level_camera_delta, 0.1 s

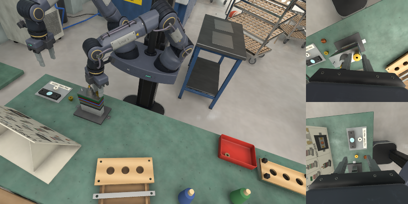R -424 544 708, 0 100 0, 31 0 95, 60. L -166 600 588, 0 100 0, 71 0 -71, 32. Base. Camera 1576, 11 73 68, 99 -16 0

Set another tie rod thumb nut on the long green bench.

R500500500 L500500500501555500500 B500500500
